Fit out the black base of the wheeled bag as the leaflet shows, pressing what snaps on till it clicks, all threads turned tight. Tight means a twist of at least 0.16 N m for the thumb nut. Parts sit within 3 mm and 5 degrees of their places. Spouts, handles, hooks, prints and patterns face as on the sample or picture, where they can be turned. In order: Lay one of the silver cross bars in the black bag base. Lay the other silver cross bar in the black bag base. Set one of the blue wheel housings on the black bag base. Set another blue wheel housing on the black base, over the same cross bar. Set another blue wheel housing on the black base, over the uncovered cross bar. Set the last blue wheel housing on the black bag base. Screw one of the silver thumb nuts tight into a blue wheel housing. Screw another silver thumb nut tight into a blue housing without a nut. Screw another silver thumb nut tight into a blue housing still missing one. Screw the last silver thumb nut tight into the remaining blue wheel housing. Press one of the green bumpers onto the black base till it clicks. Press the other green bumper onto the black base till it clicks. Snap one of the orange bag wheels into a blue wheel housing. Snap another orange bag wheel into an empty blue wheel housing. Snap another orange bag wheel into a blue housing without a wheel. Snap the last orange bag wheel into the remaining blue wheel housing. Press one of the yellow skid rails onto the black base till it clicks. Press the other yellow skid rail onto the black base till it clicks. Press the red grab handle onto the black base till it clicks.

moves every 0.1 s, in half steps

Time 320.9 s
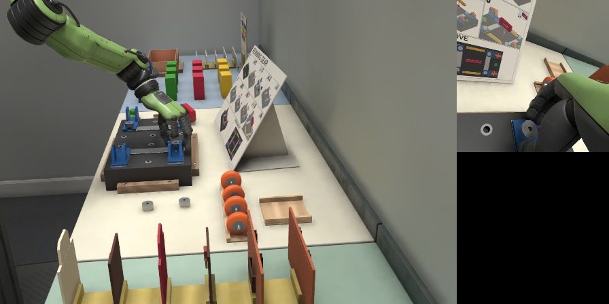C523 R467624549503600499585497447032t515523624i524571625m506570625r490540566e406538512

hold
R499498502t500499500m500501500
R501486498499500497500
R502470496498500495500
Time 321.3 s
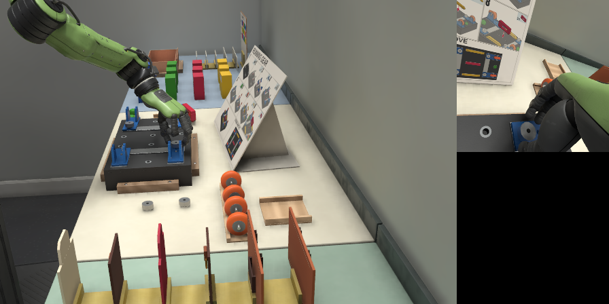C523 R467622549504600499585496447033t515522624i524571625m506571625r490540566e406537511

R501446494496498491500
R503426486493498487500
R506428460490496485500
R511442433486494488500
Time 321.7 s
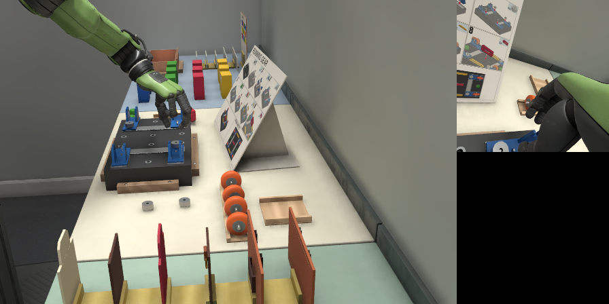C523 R468608543513599493585485450034t515522624i524571625m506571625r490540566e414523505

R516460416484490491500
R522476409486486497500
R524502409488484505500
R523526412491484516500
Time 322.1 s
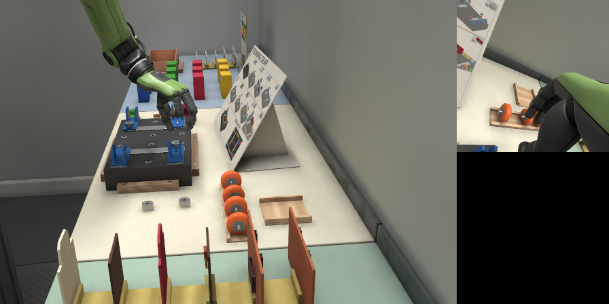C523 R473605523514598486590481461034t515522624i524571625m506571625r490540566e428500505

R519540410496486520500
R515546410499486522500
R512550415503486520500
R510552423508486515500
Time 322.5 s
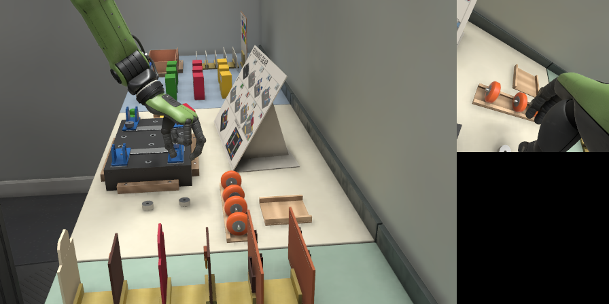C523 R476615505501599487596495471034t515522624i524571625m506571625r490540566e424502502

R506562451515486510500
R499572481519486506500
R494562503517490502500
R494540511509494500500
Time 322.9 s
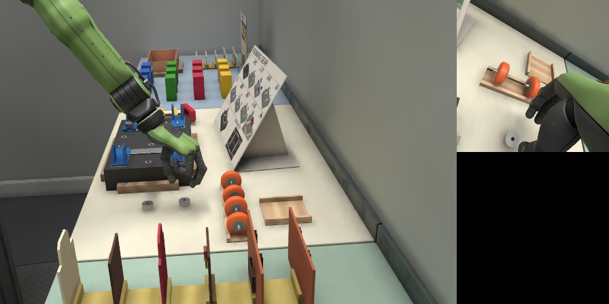C523 R475627501497600498598502478034t515522624i524571625m506571625r490540566e412518501

R500518509504498500500
hold
R502500501500500500500
hold
R500502500
